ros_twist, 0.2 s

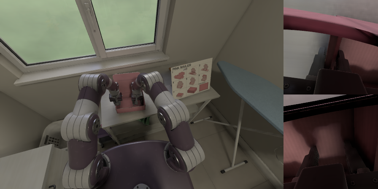R 509 -43 15, 0 0 -100, 2 -100 0, 56. L 517 128 32, 4 6 -100, 1 -100 -6, 26. Base. Camera 16 -12 758, 61 -9 -78, -14 -99 0

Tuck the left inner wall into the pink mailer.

right_twist: {linear: {x: 0.000, y: -0.002, z: 0.000}, angular: {x: 0.00, y: 0.00, z: 0.00}}
right_gripper: {position: 0.056}
left_twist: {linear: {x: 0.000, y: 0.010, z: -0.002}, angular: {x: 0.02, y: -0.01, z: 0.02}}
left_gripper: {position: 0.023}
cmd_vel: {linear: {x: 0.000, y: 0.000}, angular: {z: 0.00}}
